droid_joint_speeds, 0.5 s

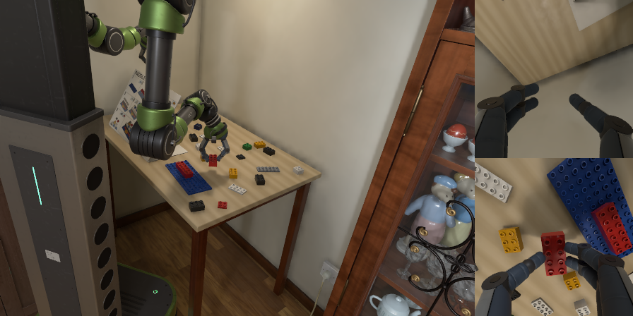R joints -2 -18 114 -38 -83 -107, 372 -276 69, 0 1 -100, -34 94 1, 25, tips 0 -20 143, 12 22 146, -12 22 146. L joints -7 49 57 -38 -103 -63, 781 206 280, 37 1 -93, -35 93 -13, 44, tips 0 31 145, 12 -30 147, -12 -30 147. Torso joints 703. Base. Camera -706 -623 698, 85 20 -48, 28 -95 11

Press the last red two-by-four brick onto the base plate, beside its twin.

[-0.19, -0.52, 0.24, 0.15, 0.54, -0.35, 0.92, 0.000, 0.000, 0.000, 0.000, 0.000, 0.000, 0.000, 0.000, 0.000, 0.00, 0.01, -0.02, 0.00, 0.01, 0.00, 0.65, 0.000, 0.000, 0.000, 0.000, 0.000, 0.000, 0.000, 0.000, 0.000, 0.000, 0.000, 0.000, 0.000]
